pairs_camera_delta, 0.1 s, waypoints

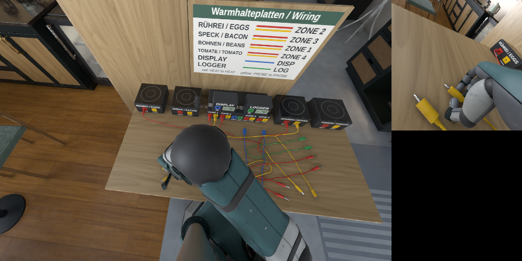R -158 196 784, -7 53 85, -67 -66 35, 7, tips 17 31 106, 18 63 107, 6 43 74. Base. Head 42 62. Camera 1579, 0 -47 -88

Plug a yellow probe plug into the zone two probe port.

position x=+1 y=+2 z=+1 rotation rx=-0.1 ry=+0.1 rz=+0.0 grip=-3 thumb thumb_x=+0 thumb_y=+2 thumb_z=+1 index index_x=+0 index_y=-2 index_z=+1 middle middle_x=+0 middle_y=+0 middle_z=+0 | base forward=+0 left=+0 turn_left=+0.0 | head pan=-1.1 tilt=-0.1
